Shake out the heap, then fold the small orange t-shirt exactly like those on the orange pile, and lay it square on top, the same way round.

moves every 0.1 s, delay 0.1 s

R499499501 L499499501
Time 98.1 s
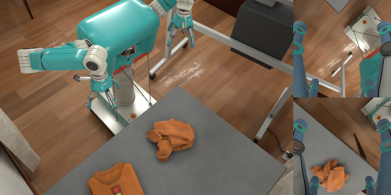C553 R458705405500600499575500566127t500427623i572500623m500572623r428500623e392674426 L540693477500600501425501434126t500573623i573500623m500427623r427500623e558658544

R499496501 L499497501
R499491501e500499496 L499491501e506500497
R499485501e500496494 L498485502e509497495
R499481501499500500500e500490496 L499480502e508492496
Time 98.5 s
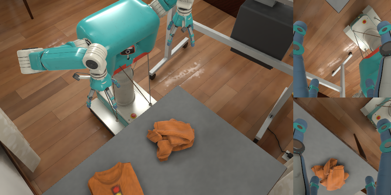C553 R458703406500600500575500566127t500427623i572500623m500572623r428500623e392674426 L539690478500600501425501434126t500573623i573500623m500427623r427500623e559658544

R499476502e501486497 L499476501499500499500e505489496
R499471501e502483498 L499472501e502487495
R499473500e502483499 L500473501500500500500e500486495
R499478501e500484499 L500478501e500486497
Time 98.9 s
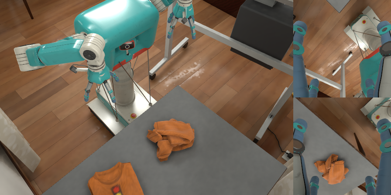C553 R457692406500600499575501566127t500427623i572500623m500572623r428500623e392668424 L539680478501600500425501434126t500573623i573500623m500427623r427500623e561653542

R499480501e500484499 L499480501e500485498
R500479501e500483499 L499479500e500485498
R500478500e501482500 L500478500e500484497
R500479500e500482500 L500479501e500484498
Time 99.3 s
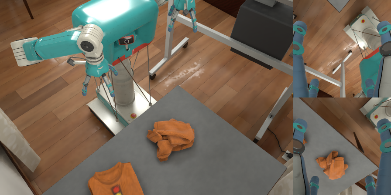C553 R457684406500600499575501566127t500427623i572500623m500572623r428500623e393661424 L539671478500600500425500434126t500573623i573500623m500427623r427500623e561646541

R499479501e500483500 L499479501e500484498
R499478501e500483499 L499479500e499484498
R500478500e501483499 L499479500e499484498
R500479500e501483499 L500480500e500484498
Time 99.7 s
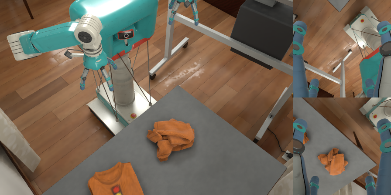C553 R457675406500600499575501566127t500427623i572500623m500572623r428500623e393653424 L539662478500600500425501434126t500573623i573500623m500427623r427500623e561639540

R500480500e500484499 L500479501e500484498
R499480501e501484498 L500479501e500485498
R499480501e501485498 L500480500e500485497
R500480500e502486498 L500481500e501486497
